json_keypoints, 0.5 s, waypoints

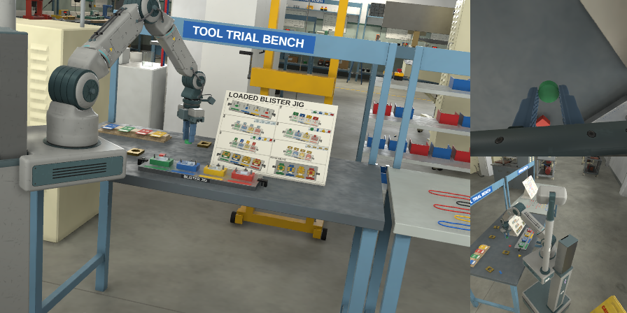R 603 143 914, 0 1 -100, -2 -100 -1, 27. Base. Camera -677 -1470 1423, 66 70 -26, 74 -66 11
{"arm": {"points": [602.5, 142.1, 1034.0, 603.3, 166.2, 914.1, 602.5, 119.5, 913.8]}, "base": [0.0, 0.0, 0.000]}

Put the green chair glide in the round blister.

{"arm": {"points": [469.8, 77.7, 1044.6, 471.6, 97.5, 924.6, 466.3, 59.0, 924.5]}, "base": [0.1, 0.0, 0.000]}
